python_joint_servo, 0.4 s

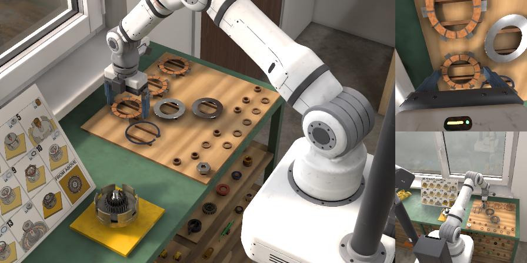R joints 12 60 80 1 40 78, 678 -125 26, 0 1 -100, -100 0 0, 107. Torso joints 532. Base. Camera -191 1011 1192, 37 -65 -66, -86 -51 2
arm.servo_j([0.203, 1.048, 1.398, 0.014, 0.699, 1.360])
arm.gripper.move(0.107)
torso.move(0.532)
base.move(0.000, 0.000, 0.000)

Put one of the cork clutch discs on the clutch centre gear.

arm.servo_j([0.142, 0.904, 1.562, 0.015, 0.678, 1.286])
arm.gripper.move(0.101)
